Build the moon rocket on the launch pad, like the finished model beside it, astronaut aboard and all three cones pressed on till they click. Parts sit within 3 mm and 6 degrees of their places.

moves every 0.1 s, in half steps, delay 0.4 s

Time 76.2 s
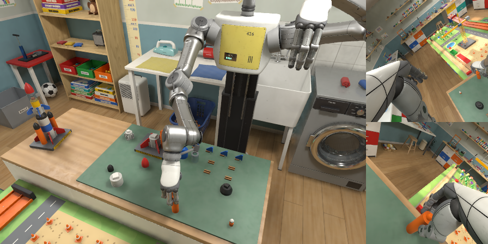C536 R491684385500600501485501401023t515529634i526567636m507568636r489544571e495625499 L579560411500600500539500592104t509510633i525388635m507387635r489387631e666551452

Rt501512497i499493498m499495498r500500497
Rt501511497r500500497
Rt501511497r500500497
R497496509t501511497r500501497
R496496510t501511497r500501497
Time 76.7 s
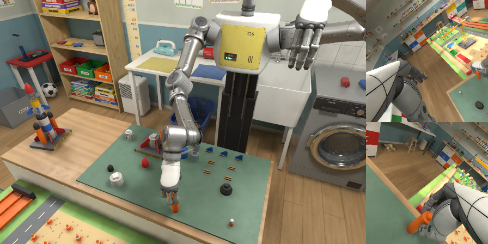C536 R491684385500600501485501401021t515530634i526567635m507568635r489544568e495625499 L579560411500600500539500592104t509510633i525388635m507387635r489387631e666551452

Rt501511497r500501497
Rt501511497r500501497
Rt500511497
R503496506t500511497r500501499
R502486507t500511497r500501499
